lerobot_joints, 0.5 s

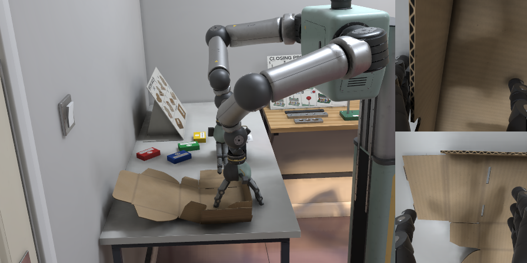R joints 86 28 -111 113 -71 -17 84, 430 -119 888, 7 -2 -100, -1 100 -2, 126, tips 0 -72 146, 23 74 147, 0 75 147, -23 74 147. L joints 81 17 -118 102 -61 -14 -5, 408 62 817, -1 0 -100, 100 3 -1, 126, tips 0 76 145, 23 -74 147, 0 -74 147, -23 -74 147. Torso joints 819. Base. Camera 657 1471 1598, -8 -94 -34, -99 11 -6
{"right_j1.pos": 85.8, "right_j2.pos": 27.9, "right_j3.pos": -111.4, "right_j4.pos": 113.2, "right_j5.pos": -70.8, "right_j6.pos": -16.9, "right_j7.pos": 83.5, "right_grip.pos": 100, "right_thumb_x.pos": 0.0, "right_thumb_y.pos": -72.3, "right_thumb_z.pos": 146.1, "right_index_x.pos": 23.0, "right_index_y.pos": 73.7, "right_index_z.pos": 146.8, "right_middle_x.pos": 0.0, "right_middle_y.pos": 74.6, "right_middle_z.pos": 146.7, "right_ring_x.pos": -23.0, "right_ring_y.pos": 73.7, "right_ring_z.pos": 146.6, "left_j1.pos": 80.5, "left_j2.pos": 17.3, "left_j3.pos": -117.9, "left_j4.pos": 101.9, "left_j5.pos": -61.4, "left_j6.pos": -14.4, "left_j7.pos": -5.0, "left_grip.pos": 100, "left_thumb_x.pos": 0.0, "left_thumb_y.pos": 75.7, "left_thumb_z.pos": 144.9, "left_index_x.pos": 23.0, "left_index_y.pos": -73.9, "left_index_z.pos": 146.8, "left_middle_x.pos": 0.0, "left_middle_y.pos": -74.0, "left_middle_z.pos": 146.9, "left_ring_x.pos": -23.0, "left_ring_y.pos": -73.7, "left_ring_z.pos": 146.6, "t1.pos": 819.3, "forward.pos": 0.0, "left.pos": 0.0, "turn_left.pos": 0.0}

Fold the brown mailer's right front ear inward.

{"right_j1.pos": 92.1, "right_j2.pos": 31.9, "right_j3.pos": -121.6, "right_j4.pos": 137.7, "right_j5.pos": -73.6, "right_j6.pos": -24.8, "right_j7.pos": 108.6, "right_grip.pos": 100, "right_thumb_x.pos": 0.0, "right_thumb_y.pos": -75.9, "right_thumb_z.pos": 144.6, "right_index_x.pos": 23.0, "right_index_y.pos": 73.8, "right_index_z.pos": 146.6, "right_middle_x.pos": 0.0, "right_middle_y.pos": 74.5, "right_middle_z.pos": 147.0, "right_ring_x.pos": -23.0, "right_ring_y.pos": 74.1, "right_ring_z.pos": 147.2, "left_j1.pos": 79.9, "left_j2.pos": 17.3, "left_j3.pos": -117.8, "left_j4.pos": 99.6, "left_j5.pos": -61.8, "left_j6.pos": -10.8, "left_j7.pos": -6.0, "left_grip.pos": 93, "left_thumb_x.pos": 0.0, "left_thumb_y.pos": 59.8, "left_thumb_z.pos": 150.3, "left_index_x.pos": 23.0, "left_index_y.pos": -73.3, "left_index_z.pos": 146.9, "left_middle_x.pos": 0.0, "left_middle_y.pos": -73.2, "left_middle_z.pos": 147.2, "left_ring_x.pos": -23.0, "left_ring_y.pos": -73.2, "left_ring_z.pos": 146.8, "t1.pos": 816.4, "forward.pos": -0.1, "left.pos": -0.1, "turn_left.pos": 0.0}
